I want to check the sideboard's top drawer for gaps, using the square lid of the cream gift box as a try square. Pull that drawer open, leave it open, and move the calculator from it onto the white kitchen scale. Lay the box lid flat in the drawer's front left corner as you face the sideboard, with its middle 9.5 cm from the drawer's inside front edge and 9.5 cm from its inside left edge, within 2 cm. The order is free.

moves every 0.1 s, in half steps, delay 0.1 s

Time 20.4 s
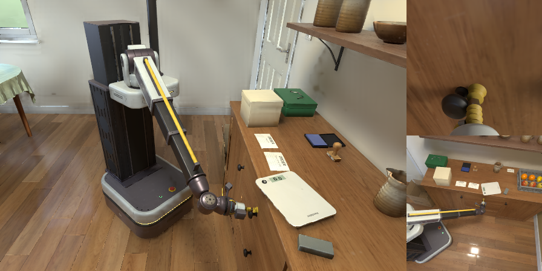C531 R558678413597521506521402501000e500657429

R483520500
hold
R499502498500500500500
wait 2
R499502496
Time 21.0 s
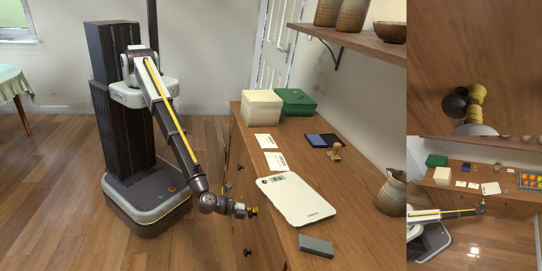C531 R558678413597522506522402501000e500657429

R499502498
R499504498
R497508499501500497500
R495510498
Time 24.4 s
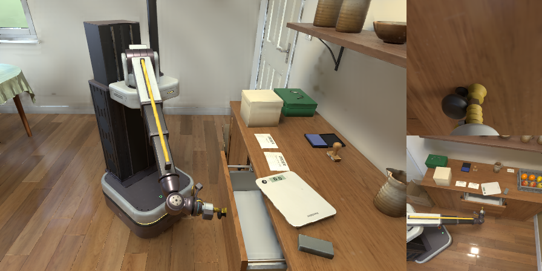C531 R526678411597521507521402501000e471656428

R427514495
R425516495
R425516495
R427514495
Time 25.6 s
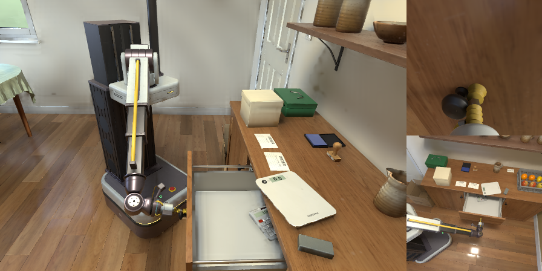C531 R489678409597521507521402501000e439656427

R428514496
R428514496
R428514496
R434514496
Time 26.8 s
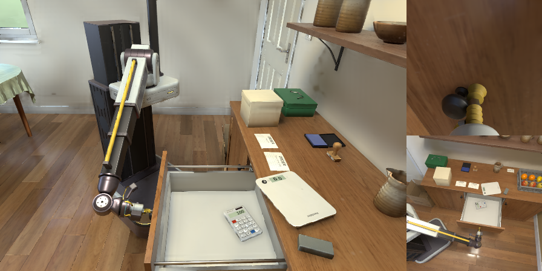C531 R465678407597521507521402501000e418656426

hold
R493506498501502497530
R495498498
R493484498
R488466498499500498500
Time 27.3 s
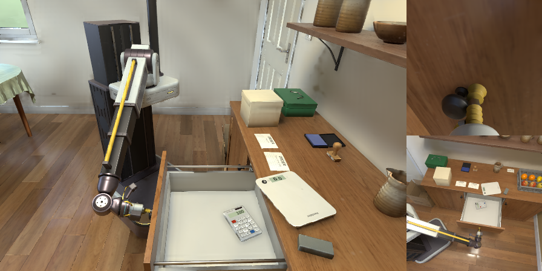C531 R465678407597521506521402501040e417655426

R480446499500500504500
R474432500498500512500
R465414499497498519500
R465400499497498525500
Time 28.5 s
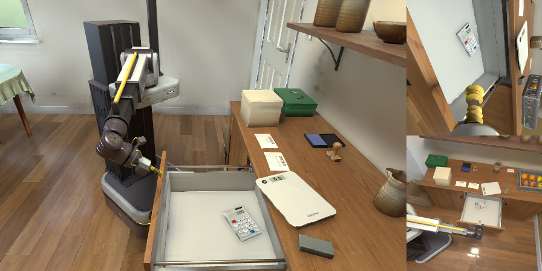C531 R476635412577564507563423508040e440599434

R612492529496498527500
R612492529495498526500
R612494529498498527500
R614498528498498529500
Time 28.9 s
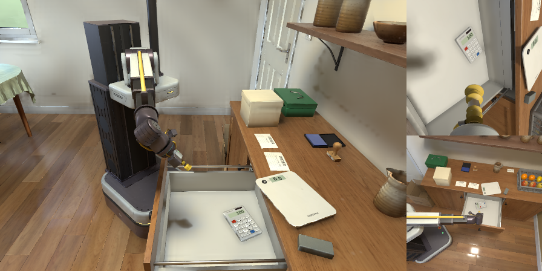C531 R499633418563578506577437511040e465592440

R612510527497498529500
R607526526497496531500
R597548522496496534500
R585570518496498534500
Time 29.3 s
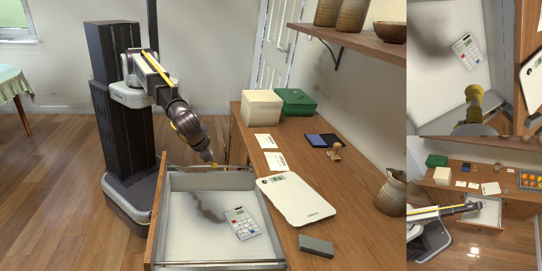C531 R522636424544590505589456514040e492592444

R565588513495498532500
R550602508497498531500
R536610503498498529500
R529612502498498527500
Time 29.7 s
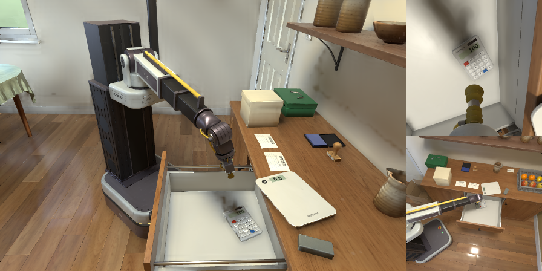C531 R535658427520598502597480516040e511606445

R524608501498498527500
R522600500497498525500
R518582502497498520500
R513556501499498513500
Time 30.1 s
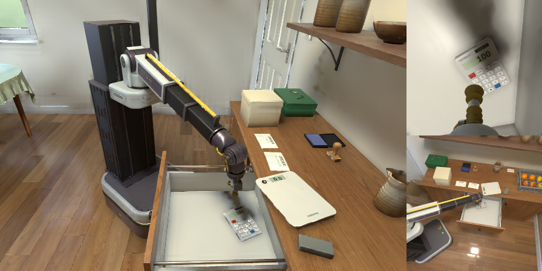C531 R539676427505600501598495518040e523623445

R507528502
hold
hold
hold
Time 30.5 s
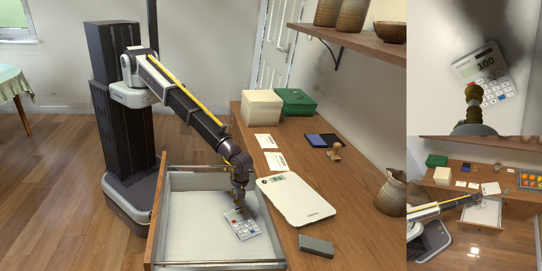C531 R541682427501600500598499518040e525626445

hold
R499518498
R499540498
R500562500
R500568500500500500460
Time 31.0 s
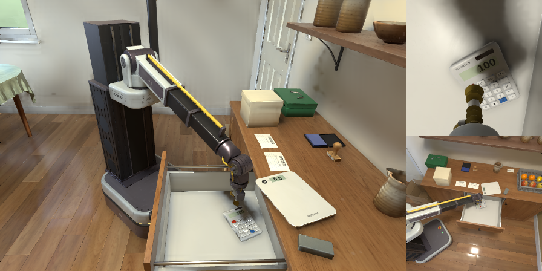C531 R541687427501600500598499518040e525633445

R500558500
R499540498
R498528501
R498522501
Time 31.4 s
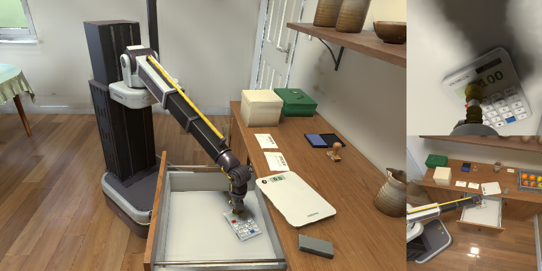C531 R541698427501600500598499518000e525641445

R500512500
hold
hold
R498484501
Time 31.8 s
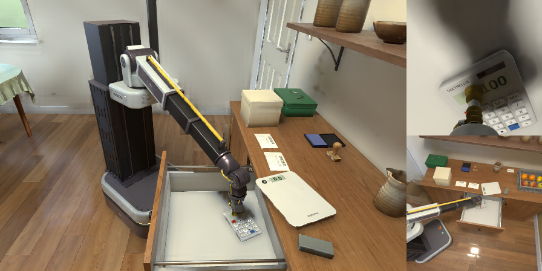C531 R540699427500600501598500518000e525642444

R492462501
R468436500
R443422497
R426416497
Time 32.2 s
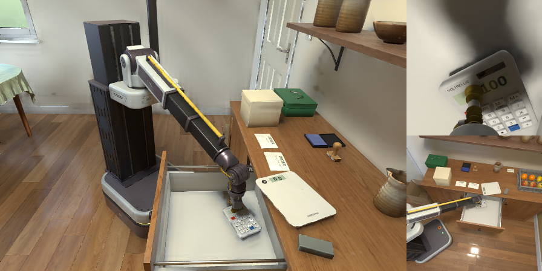C531 R536691427501600501598499519000e519632445

R423414496
R430408498
R441400498
R463390499498502501500
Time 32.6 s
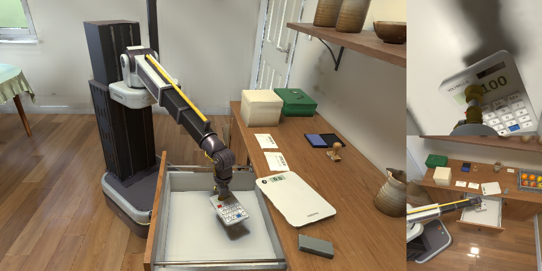C531 R522672426501600501598499518000e506616445

R482386498
R496382500500502500500
R502384499500502500500
R511384496500502500500
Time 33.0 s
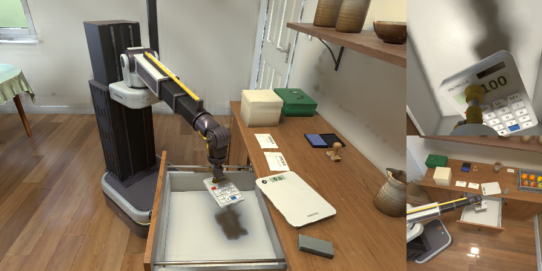C531 R518649426501600500599499517000e504595446

R524386490500502500500
R546400482500504500500
R569416473
R589442465500502500500
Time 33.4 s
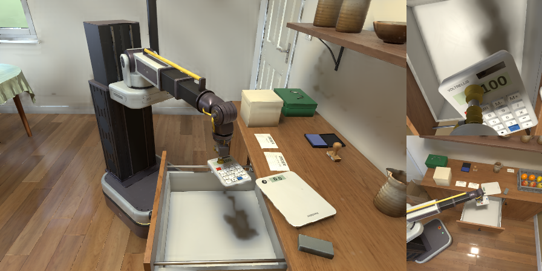C531 R525627423500600500599500515000e512577443

R602466460500502500500
R608484457
R610494458500502500500
R610500458499502498500
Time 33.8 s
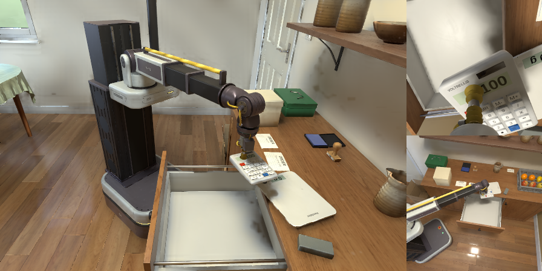C531 R545621416500600500599500514000e532573434

R610502458499502498500
R606508458499502498500
R597512462500502500500
R571522472500502500500
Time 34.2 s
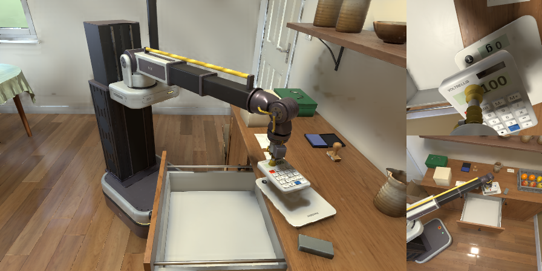C531 R568622408500600500599500512000e553575425

R543524483
R517518495
R506506500
hold
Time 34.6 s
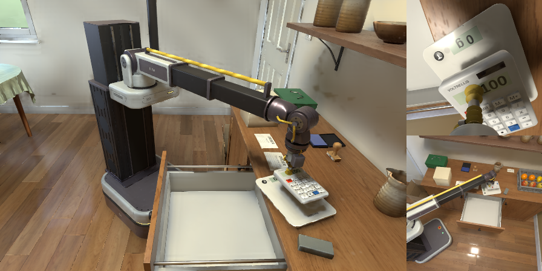C531 R576626405500600501599500512000e558578423

hold
R500512500
R499528498
R499544498
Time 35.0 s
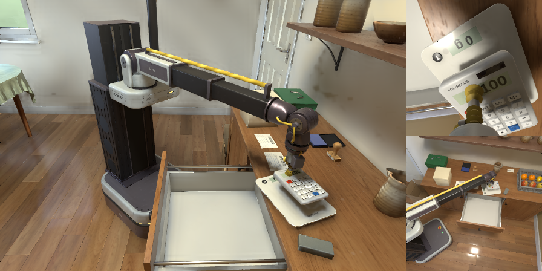C531 R576629405500600501599500512000e559580423

R500548500
R500538500
R500526500
R498520501
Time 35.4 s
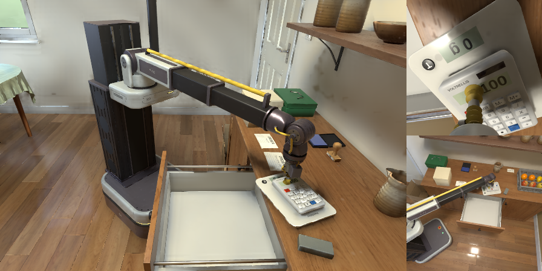C531 R576637404500600501599500512000e558587422

R500516500
R500510500
hold
hold
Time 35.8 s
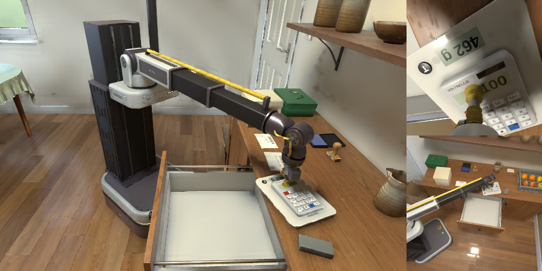C531 R576638405500600501599500512000e559589422

R500506500500500500530
hold
hold
hold
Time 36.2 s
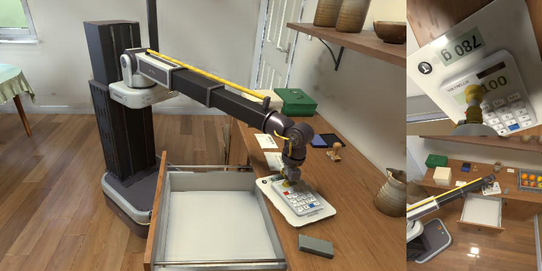C531 R576639404500600501599500512040e559589422

hold
hold
R500488500
R500468500
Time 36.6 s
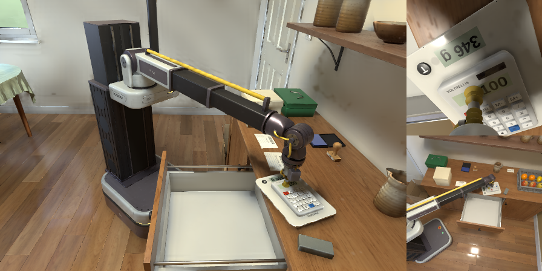C531 R576638404500600501599500512040e558589422

R501442508499504498500
R501416523500508500500
R501402540500512500500
R502398553500516500500
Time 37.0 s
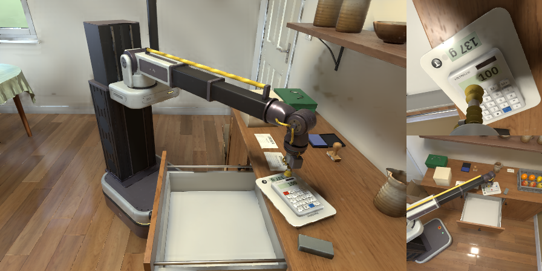C531 R576623409500600500600500507040e558575427

R501400562500520500500
R504402569500520500500
R504408576500520500500
R503416585500522500500
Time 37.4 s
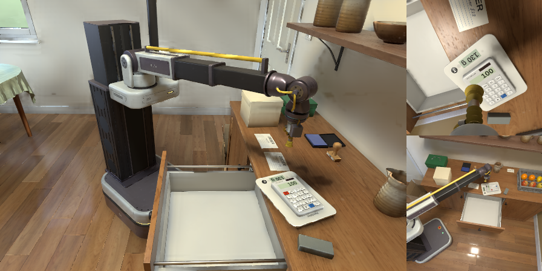C531 R576603422501600500600499493040e558558439

R503430594500522500500
R504446604500522500500
R505462610500522500500
R504476614500522500500
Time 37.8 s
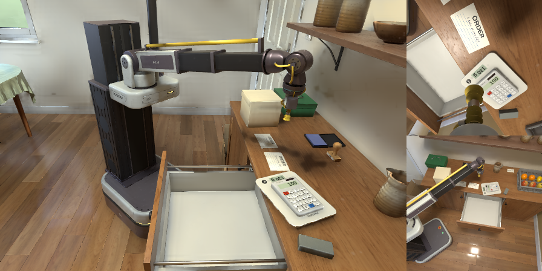C531 R577591443501600500597499477040e557548459

R503486617500522500500
R504496619502520499500
R505500621502520499500
R506500618500520500500
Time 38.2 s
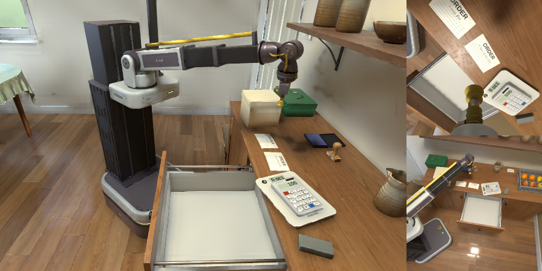C531 R577590467501600500593499463040e556546481

R504500619500520500500
R504500619500520500500
R505500621502520499500
R506500618502520499500
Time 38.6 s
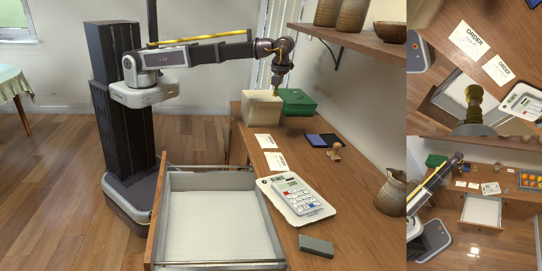C531 R578590495501600500586499449040e555547503

R506500618500520500500
R504500619501520502500
R505500621501520502500
R504500619502520499500
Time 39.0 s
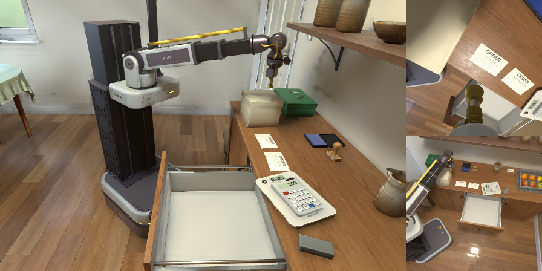C531 R578590516500600499579500438040e555547524

R505500616502520499500
R504500613502520499500
R504500597500516500500
R503500572500512500500
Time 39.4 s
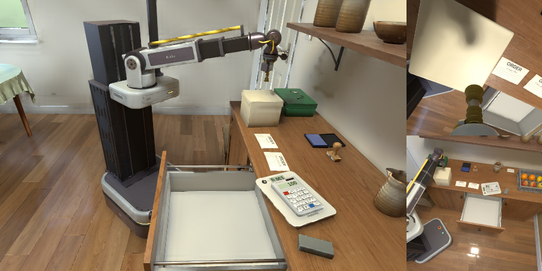C531 R578590539500600500570500428040e554547544

R502500544
hold
hold
hold
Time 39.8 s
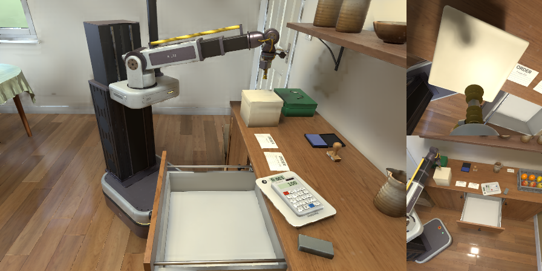C531 R579590544500600500568500427040e555547549

hold
R500514500
R500534500
R500558500
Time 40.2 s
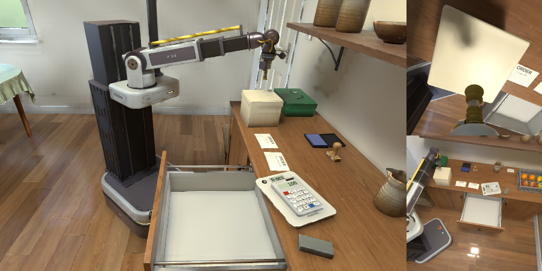C531 R579593544500600500568500427040e555550548

R499572498
R499572498
R499562498500502500460
R500546500
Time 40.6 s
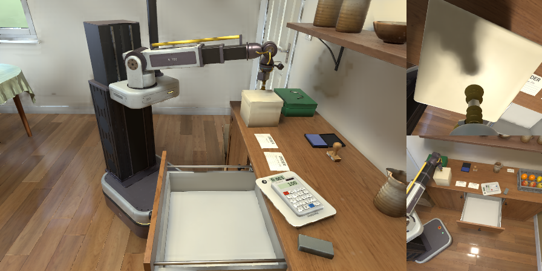C531 R579607544500600500568500426040e554562548

R500530500
R500522500
R500518500
hold
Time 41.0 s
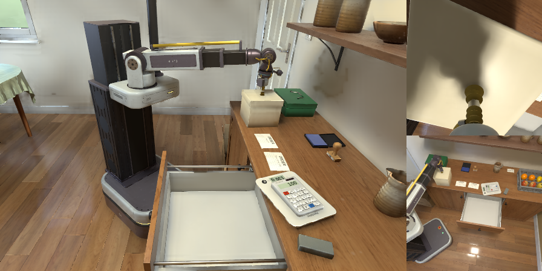C531 R579612544500600500567500426000e554566548

hold
R500504500
hold
hold
R500488500
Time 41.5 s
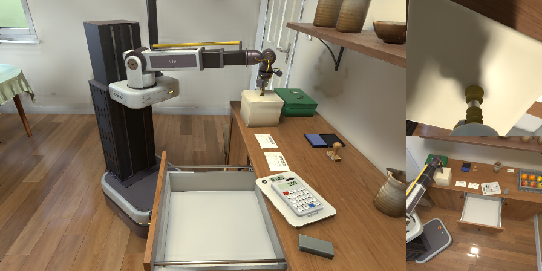C531 R579612544500600500567500426000e554566548

R500472500
R498458501
R497452499
R491446488
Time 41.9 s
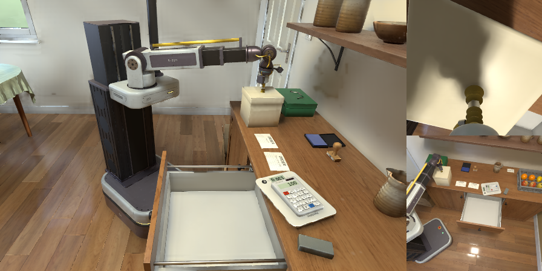C531 R578605544500600500567500426000e554560548

R481442473
R460454447
R443472426500502500500
R431490413
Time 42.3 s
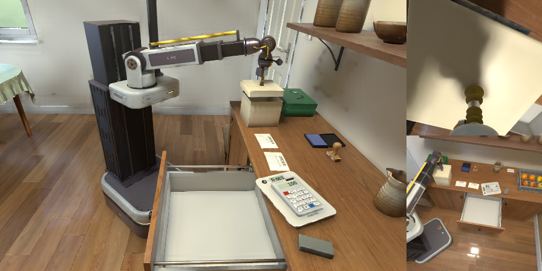C531 R571596535500600500567500426000e547553540

R430496411
R430498410
R432500409500502500500
R430500410
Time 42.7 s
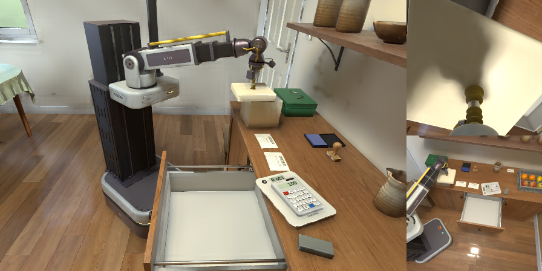C531 R558596516500600500566500425000e535553525

R430500410
R430500411
R432500411498502501500
R430500410
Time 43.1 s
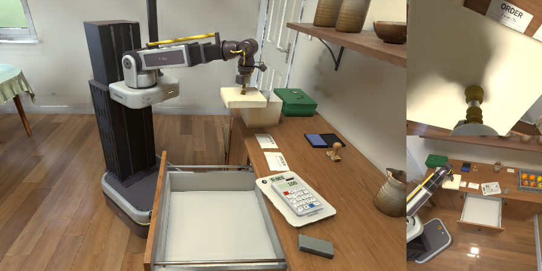C531 R544596497501600500566500425000e522553510

R430502410
R430504410
R432508411498502501500
R432514411
